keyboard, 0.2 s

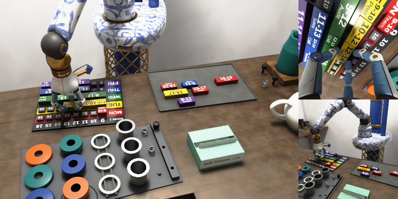R -264 670 724, -1 100 9, 14 9 -99, 36, tips 0 -33 149, 19 12 146, -19 12 145. Base. Camera 706, 1 66 75, 100 -1 0

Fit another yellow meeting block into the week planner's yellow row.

> r1 z4 thumb 0 -3 -3
